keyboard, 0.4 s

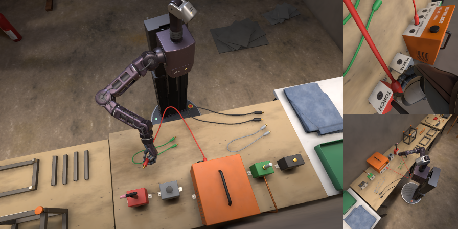R -172 1115 264, -50 59 -63, 86 30 -41, 16, tips 12 26 105, 21 55 106, 4 54 105, -9 36 47, -18 35 43. Base. Camera 2123, -3 90 44, 100 3 0

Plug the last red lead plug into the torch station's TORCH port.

> x15 B 3 -23 0.8
